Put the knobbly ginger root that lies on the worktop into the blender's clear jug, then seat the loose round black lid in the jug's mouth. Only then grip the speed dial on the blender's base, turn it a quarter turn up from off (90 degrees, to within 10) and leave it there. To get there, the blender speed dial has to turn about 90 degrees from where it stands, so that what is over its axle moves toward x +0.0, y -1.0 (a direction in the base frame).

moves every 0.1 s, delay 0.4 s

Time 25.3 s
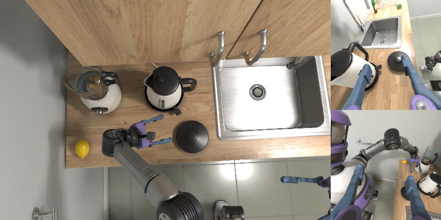C580 R576679221412541477485521596100e660728231 L503757276578556526531500405074e510685214

L526536496500509499500e514531511
L518528497500507499500e509524508
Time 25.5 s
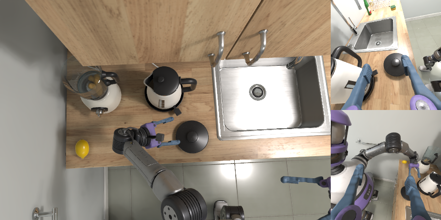C580 R576679221412541477485521596100e660728231 L512765275581555520524500403074e513690217

L511519498500505499500e506517505
L505510498e502509503
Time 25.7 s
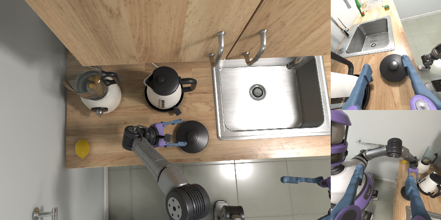C580 R576679221412541477485521596100e660728231 L519775274583554513515500401074e516696220

L501503499
hold
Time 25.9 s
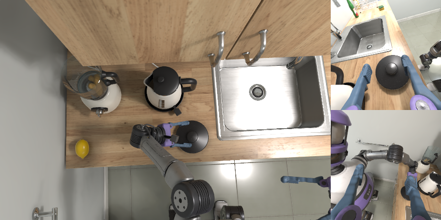C580 R576679221412541477485521596100e660729231 L525783273584553506508500400074e520703222

hold
L506510501500500500496
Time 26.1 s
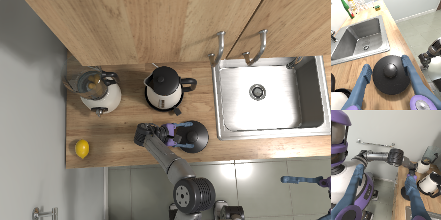C580 R576679221412541477485521596100e660728231 L528787273585553503504500400074e521708224

L513520501500500500494
L514527500e510520503
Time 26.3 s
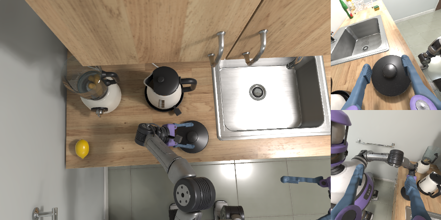C580 R576679221412541477485521596100e660728231 L528788272585553503503500400074e521708224

L511529501
L506525500
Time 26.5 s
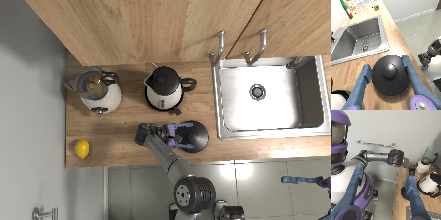C580 R576679221412541477485521596100e660728231 L528788272585553503503500400074e521708224

L502517500
L500508500
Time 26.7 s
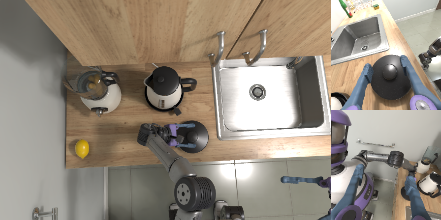C580 R576679221412541477485521596100e660729231 L531793273585553502503500400068e522711224

L500503500
hold
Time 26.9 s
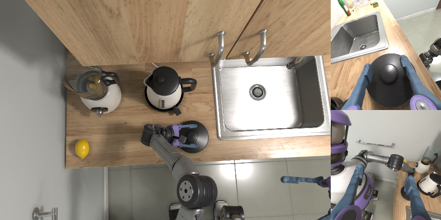C580 R576679221412541477485521596100e660728231 L534799273585553502503500400068e524716225

L500500500500500500460
L500499500500500500460
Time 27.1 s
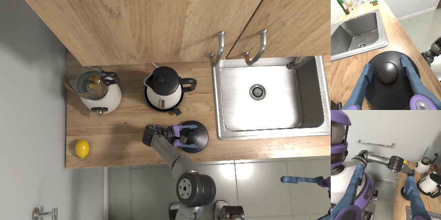C580 R576679221412541477485522596100e660728231 L534803273585552502503500400068e523719226

L500499500500500500460
hold
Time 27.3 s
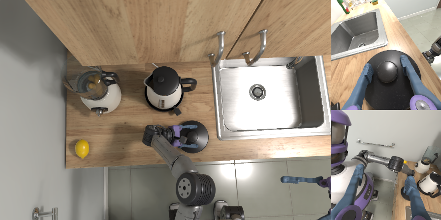C580 R576679221412541477485521596100e660728231 L534804273585553503503500400068e523719226

L500500500500500500460
L500500500500500500490
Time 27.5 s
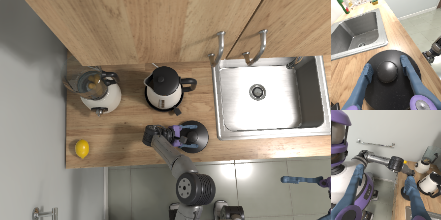C580 R576679221412541477485521596100e660728231 L534804273585553503503500400068e523719226

L500500500500500500490
L500500500500500500490
